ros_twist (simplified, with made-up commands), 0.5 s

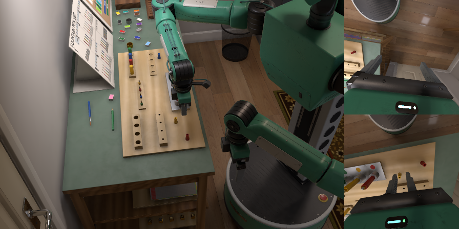R 467 -211 101, -1 -1 -100, 42 91 -1, 24. L 532 179 244, 0 0 -100, 42 91 0, 110. Base. Camera 1037 690 1230, -34 -59 -73, -85 53 -4

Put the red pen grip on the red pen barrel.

right_twist: {linear: {x: 0.058, y: 0.138, z: -0.079}, angular: {x: 0.00, y: 0.00, z: 0.00}}
right_gripper: {position: 0.024}
left_twist: {linear: {x: 0.000, y: 0.002, z: 0.000}, angular: {x: 0.00, y: 0.00, z: 0.00}}
left_gripper: {position: 0.110}
cmd_vel: {linear: {x: 0.000, y: 0.000}, angular: {z: 0.000}}
